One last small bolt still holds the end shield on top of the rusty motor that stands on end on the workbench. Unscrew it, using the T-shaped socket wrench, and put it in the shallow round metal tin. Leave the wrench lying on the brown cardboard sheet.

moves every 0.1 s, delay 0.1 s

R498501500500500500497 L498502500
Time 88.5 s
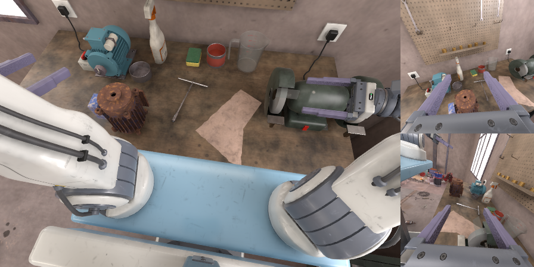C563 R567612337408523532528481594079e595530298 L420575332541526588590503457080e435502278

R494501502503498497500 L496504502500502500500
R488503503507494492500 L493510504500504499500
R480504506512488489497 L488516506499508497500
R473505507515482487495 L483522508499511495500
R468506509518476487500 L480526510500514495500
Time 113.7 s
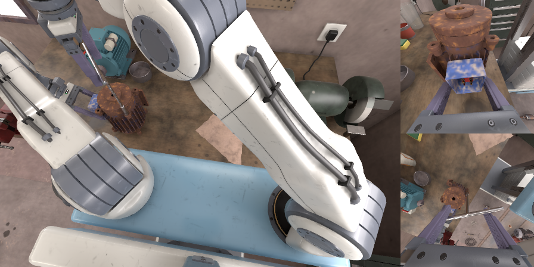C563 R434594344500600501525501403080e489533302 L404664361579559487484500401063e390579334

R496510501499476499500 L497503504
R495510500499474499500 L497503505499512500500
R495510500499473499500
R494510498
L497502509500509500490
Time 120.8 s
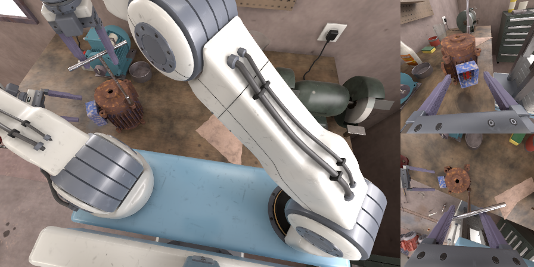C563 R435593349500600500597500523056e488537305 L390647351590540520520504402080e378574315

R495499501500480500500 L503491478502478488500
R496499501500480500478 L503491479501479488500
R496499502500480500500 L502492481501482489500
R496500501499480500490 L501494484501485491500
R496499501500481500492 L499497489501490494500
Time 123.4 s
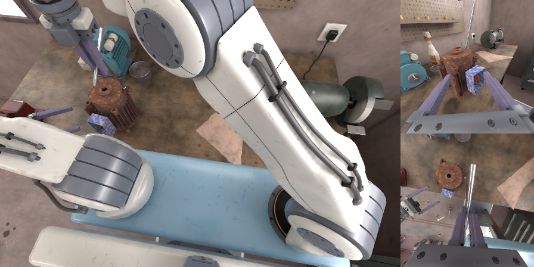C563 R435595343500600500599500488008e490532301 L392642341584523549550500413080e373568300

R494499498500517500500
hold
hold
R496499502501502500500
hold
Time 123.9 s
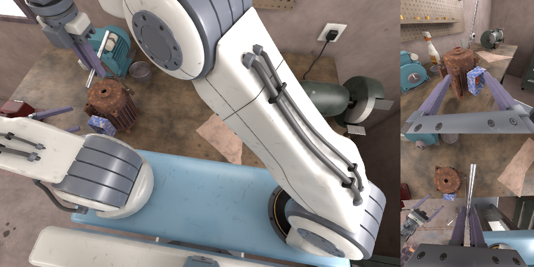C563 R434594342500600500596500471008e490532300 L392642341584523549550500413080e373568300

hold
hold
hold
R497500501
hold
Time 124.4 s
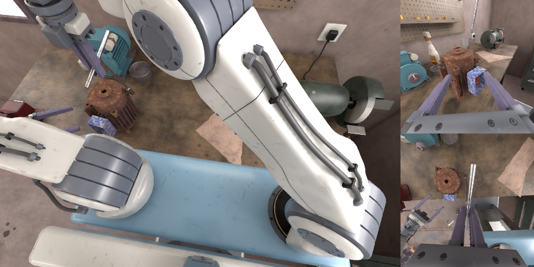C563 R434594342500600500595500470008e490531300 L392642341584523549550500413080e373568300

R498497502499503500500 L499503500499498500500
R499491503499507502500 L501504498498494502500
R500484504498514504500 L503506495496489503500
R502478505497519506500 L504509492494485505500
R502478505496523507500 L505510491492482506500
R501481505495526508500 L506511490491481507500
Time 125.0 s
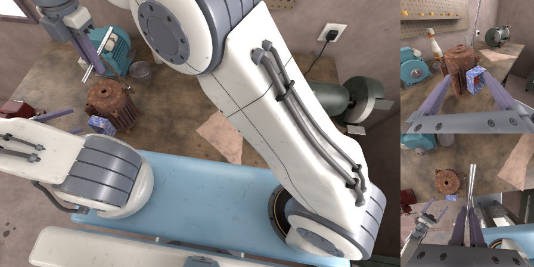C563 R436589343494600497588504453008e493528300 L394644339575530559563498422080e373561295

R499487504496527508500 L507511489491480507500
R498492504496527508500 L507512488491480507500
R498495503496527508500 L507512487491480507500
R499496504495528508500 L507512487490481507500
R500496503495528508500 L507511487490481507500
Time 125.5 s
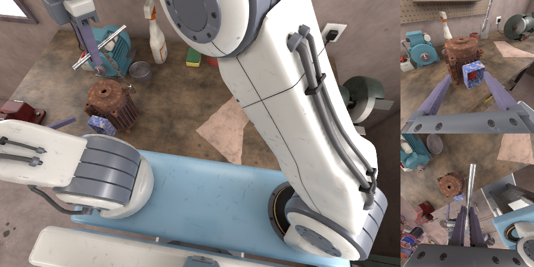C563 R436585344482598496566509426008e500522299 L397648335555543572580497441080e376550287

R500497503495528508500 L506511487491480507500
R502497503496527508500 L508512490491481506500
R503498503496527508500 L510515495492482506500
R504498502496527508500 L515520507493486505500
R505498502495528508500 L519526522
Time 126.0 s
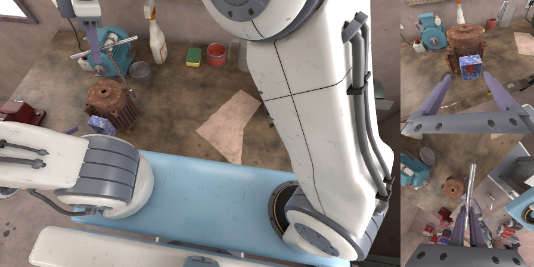C563 R438584344468595499528509405008e507516296 L401653332528556578594500466080e377546283

R506498501495528508500 L519529532497496501500
R507499501495527508500 L515527532
R507500500495527508500 L509522526
R507501499495527508500 L505516519
R506503499495527508500 L502511512
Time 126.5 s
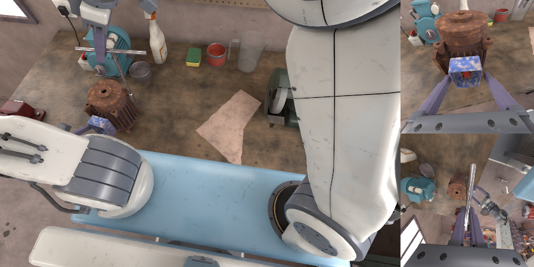C563 R441584344459591506493504400008e514510290 L408662342525559577595500469080e376555297

R503506500495527508500 L501506507
R501507500496525508500 L499503503
R499508499496522506500
R499506499497516505500
hold
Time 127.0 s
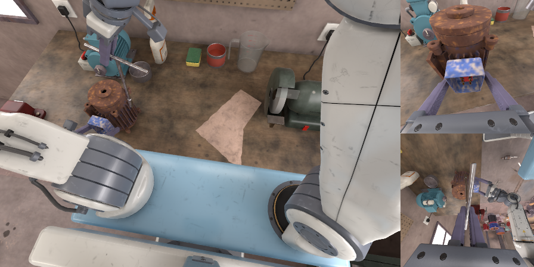C563 R442586344453587517460496409008e518508286 L408664344525559577595500469080e376556299

hold
hold
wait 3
R497500500
hold
hold
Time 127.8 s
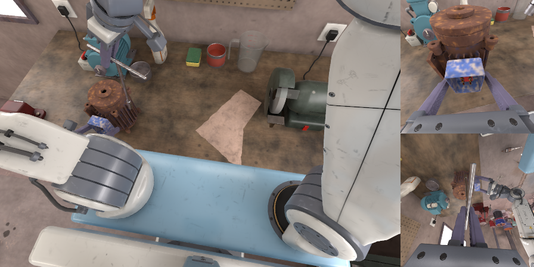C563 R442587344452586518455494411008e518507285 L408664344525559577595500469080e376556299

hold
hold
L498502500500500500460
L498502500500500500460
L498502500500500500460
R498500500 L499502500500501500490
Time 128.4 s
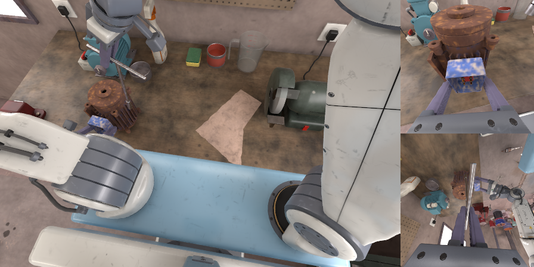C563 R442587344452586518455494411008e518507285 L408664344525559577595500470062e376556299

L499502500500503500490
L498502501500506500490
L497502501500510500500
L496502501500513500500
L496502502500514500500
L497502502500515500500
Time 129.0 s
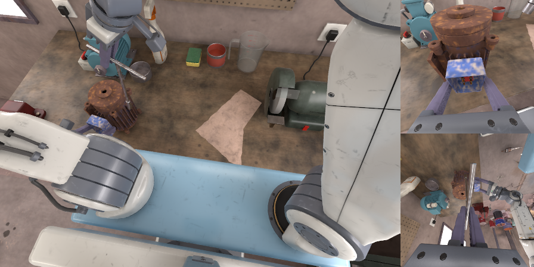C563 R442587344452586518455494411008e518507285 L407664344532559574592500460062e376555300

L498502503500517500500
L498502503500518500500
L499502504500519500500
L500502504500520500500
L501502505500522500500
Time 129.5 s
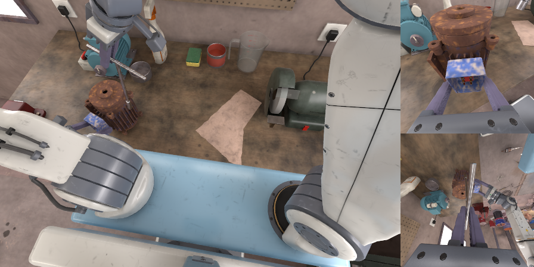C563 R442587344452586518455494411008e518507285 L404664346545559567583500444062e377555302

L502502505501523500500
L503502505501523499500
L504501505501524499500
L505501505501524499500
L506501506501524499500
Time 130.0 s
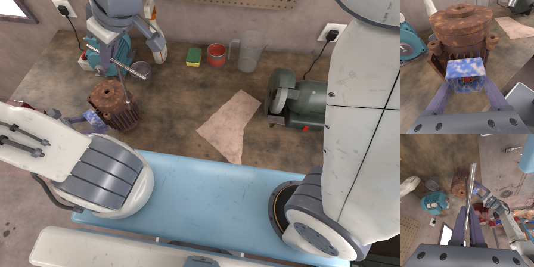C563 R442587344452586518455494411008e518507285 L403664349560560553567500425062e379557308

L507501506501524499500
L507501505501525499500
L508501505501524498500
L507501505501524498500
L506501505500523498500
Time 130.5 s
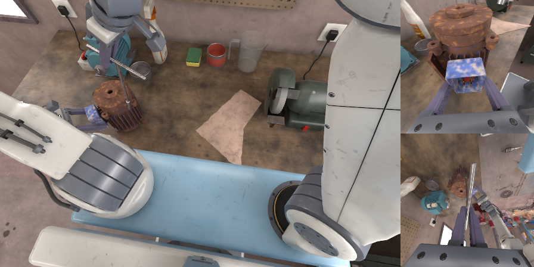C563 R442587344452586518455494411008e518507285 L403664353571560537545500411062e381561315

L504501506500522498500
L504501506500521498500
L503501505500520498500
L503501505500519499500
L502501504500518499500
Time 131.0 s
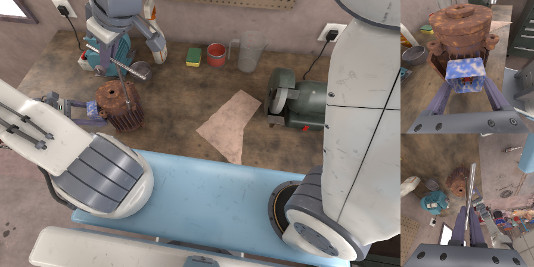C563 R442587344452586518455494411008e518507285 L403664356578560520525500403062e384566322

L502501504500516499500
L502501503500515498500
hold
hold
hold
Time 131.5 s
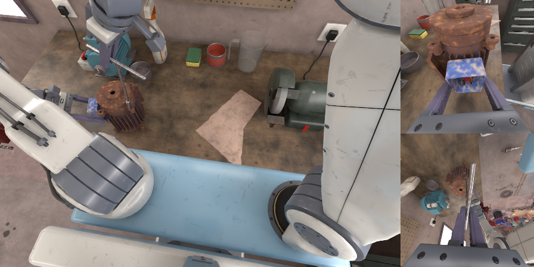C563 R442587344452586518455494411008e518507285 L403664358580560510512500401062e385570326

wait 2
R498502503500499500500 L500501499500503499500
R498504505500498500500 L498501500500501500500
R497506507500497500500
R497506507501496500500
hold
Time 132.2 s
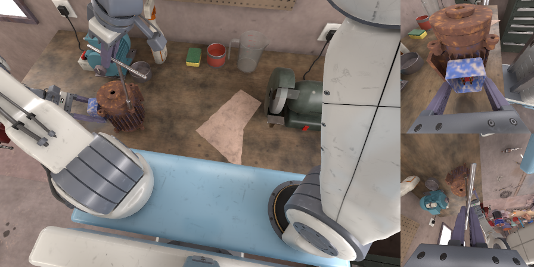C563 R442588345451586517458494410008e517508287 L403664358580560510512500401062e385570326

hold
R498501501
hold
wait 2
R498502500
R498503500
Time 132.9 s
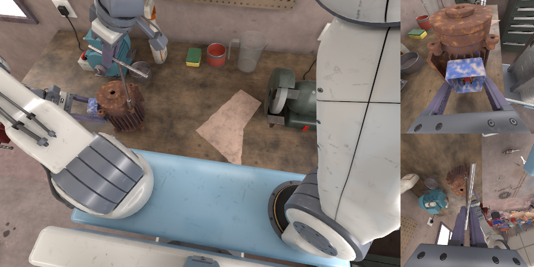C563 R441589346451586517459495409008e517509288 L403664358580560510512500401062e385570326

R498504500
R498504500
R497503501
R497502501
R496501501
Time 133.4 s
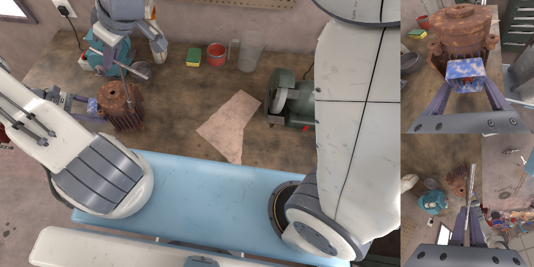C563 R441591346451586517459495409008e516509288 L403664358580560510512500401062e385570326

R496501501
R496501501
R496501502
R495500502
R494500503499500499500
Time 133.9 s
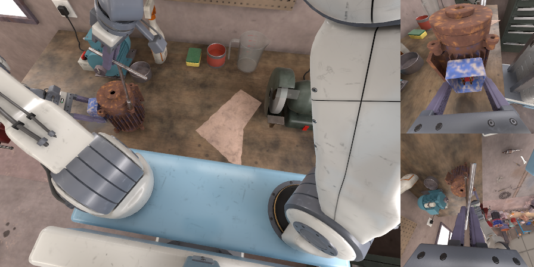C563 R441591346451586517459494409008e516509289 L403664358580560510512500401062e385570326

R491500503499500498500
R489500504498500496500
R486500505498500495500
R485500506497500494500
R483501507497500493500
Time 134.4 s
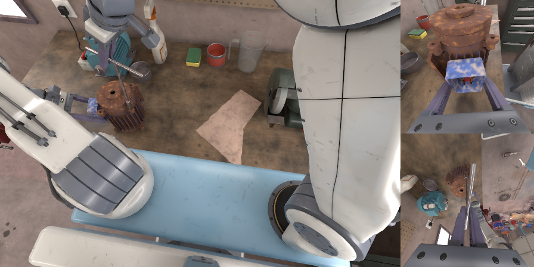C563 R437591348456588514459494409008e511512292 L403664358579560510512500401062e385570326

R482502508496500492500
R482503509496500491500
R483503508496500492500
R485503507496500493500
R487503506497500494500
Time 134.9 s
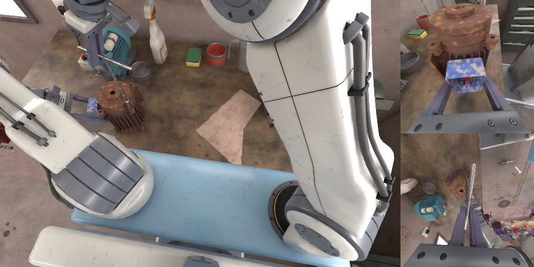C563 R431592351466594509458494410008e502520298 L403664358579560510512500401062e385570326

hold
R494502503
R496501502500500499500
hold
hold
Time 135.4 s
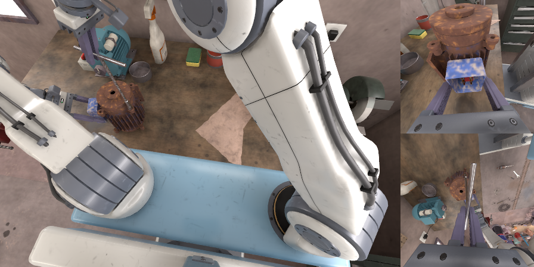C563 R429592352470595507458493410008e499524300 L403664358579560510512500401062e385570326

hold
R497501501500500499517
hold
R497500501
hold
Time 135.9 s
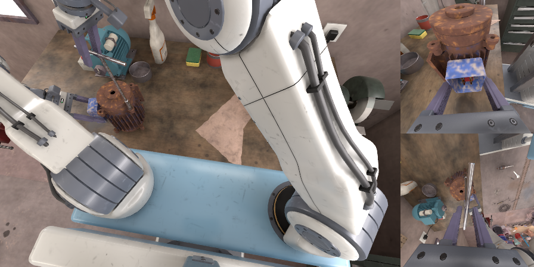C563 R429593352471595507458494410025e498524301 L403664358579560510512500401062e385570326

R500501500499500498500
R503502499498500493500
R508502497497500488500
R511502496496500483500
R512501495496501481500
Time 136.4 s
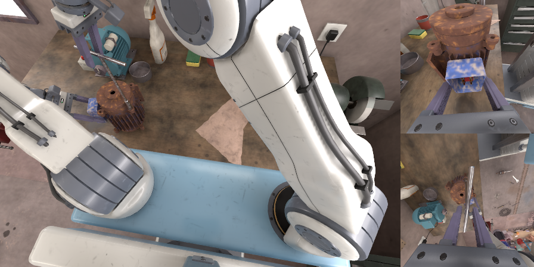C563 R432593351484599503457496410025e495527302 L403664358579560510512500401062e385570326

R511501496496501481500
R508500498497501485475
R504500500
hold
hold
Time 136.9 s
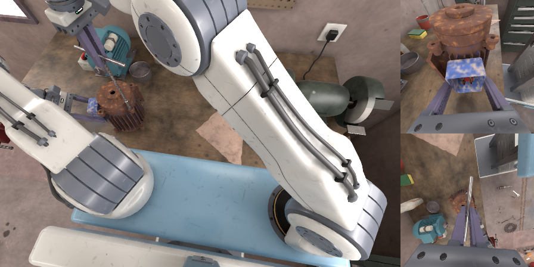C563 R436593350499600501456500410008e490535304 L403664358579560510512500401062e385570326

R498500501500495499500
R497500501500485499500
R497500501500471498500
R497500501500458498500
R497500501500449498500
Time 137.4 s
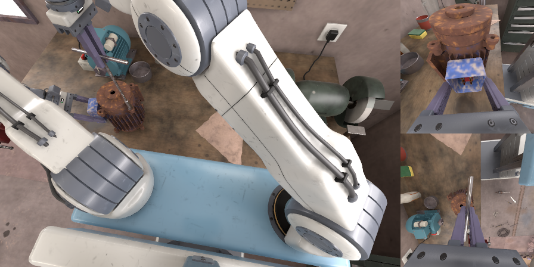C563 R436593350500600501484501401010e489535304 L403664358579560510512500401062e385570326

R497500501500442499500
R496500502500439500500
R496500502500438500500
R496500502500437500500
R496500502500437500500
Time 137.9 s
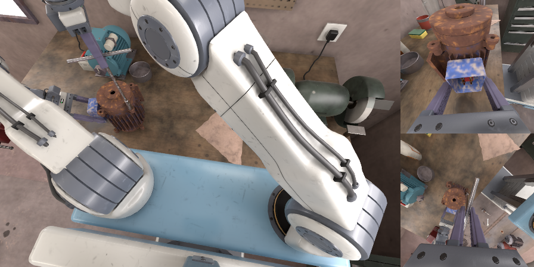C563 R436593349500600500553500415011e489536305 L403664358579560510512500401062e385570326

R496500502500437500500
R496500502501438500500
R496500502501438500500
R496500502500438500500
R496500502500437500500
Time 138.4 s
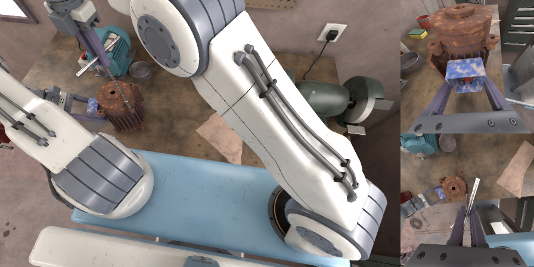C563 R436593349500600500599500489011e489535304 L403664358579560510512500401062e385570326

R496500502500437500500
R496501502500442500500
R496501502500450500500
R496501502500463500500
R496501502500477500500
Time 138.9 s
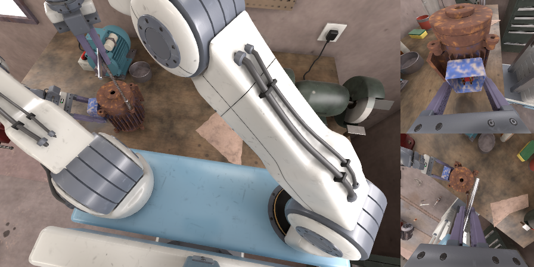C563 R436593349500600500587500550011e489535305 L403664358579560510512500401062e385570326

hold
hold
hold
hold
R496501502500497500540
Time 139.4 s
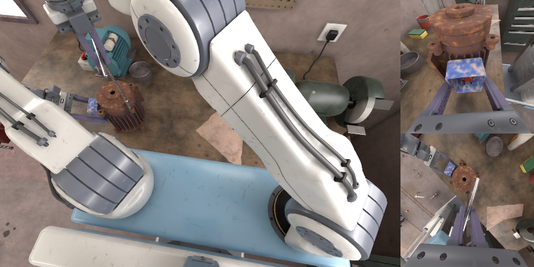C563 R436593349499600500582500557016e489535305 L403664358579560510512500401062e385570326

R496500502500497500540
R496499502500498500540
R496498502500499500529
hold
hold
